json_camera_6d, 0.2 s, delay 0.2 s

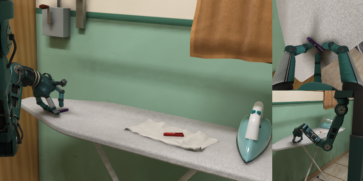R -324 72 1272, 27 75 60, -60 62 -51, 34, tips 0 -25 152, 22 13 153, -22 13 153. Camera 1321, 6 -96 -26
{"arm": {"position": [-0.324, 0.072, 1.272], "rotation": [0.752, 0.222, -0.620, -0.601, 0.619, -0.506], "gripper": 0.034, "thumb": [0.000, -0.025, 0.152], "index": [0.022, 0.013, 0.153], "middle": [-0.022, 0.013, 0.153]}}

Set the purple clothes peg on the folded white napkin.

{"arm": {"position": [-0.324, 0.073, 1.272], "rotation": [0.752, 0.223, -0.620, -0.601, 0.619, -0.506], "gripper": 0.019, "thumb": [0.000, -0.018, 0.152], "index": [0.014, 0.008, 0.153], "middle": [-0.014, 0.008, 0.153]}}
